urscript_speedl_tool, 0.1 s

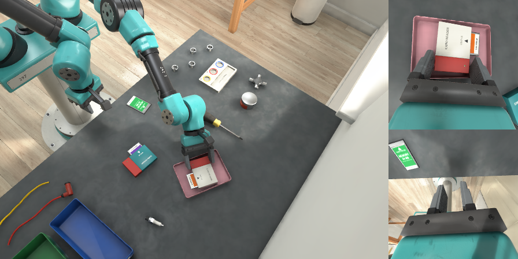R -278 747 486, 1 100 -1, -50 0 -87, 30. L 80 881 354, 22 65 -73, -95 -2 -30, 76. Camera 1708, 6 88 48, 100 -7 0

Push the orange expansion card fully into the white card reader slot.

speedl(in_tool([0.000, 0.000, 0.000, 0.00, 0.00, 0.00]), a=5) # right
rq_move(174) # right
speedl(in_tool([0.047, 0.001, -0.076, 0.01, -0.07, 0.00]), a=5) # left
rq_move(48) # left
